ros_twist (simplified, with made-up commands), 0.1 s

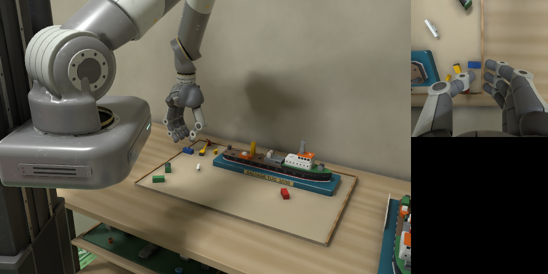R 194 547 67, 0 0 -100, -87 50 0, 18, tips 0 -22 176, 30 20 178, 0 19 178, -30 20 178. Base. Camera 332 -660 567, -6 92 -39, 100 7 1

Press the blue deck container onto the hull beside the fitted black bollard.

twist: {linear: {x: 0.000, y: 0.000, z: 0.000}, angular: {x: 0.00, y: 0.00, z: 0.00}}
gripper: {position: 0.019}
thumb: {thumb_x: 0.000, thumb_y: 0.000, thumb_z: 0.000}
index: {index_x: 0.000, index_y: 0.000, index_z: 0.000}
middle: {middle_x: 0.000, middle_y: 0.000, middle_z: 0.000}
ring: {ring_x: 0.000, ring_y: 0.000, ring_z: 0.000}
cmd_vel: {linear: {x: 0.000, y: 0.000}, angular: {z: 0.00}}
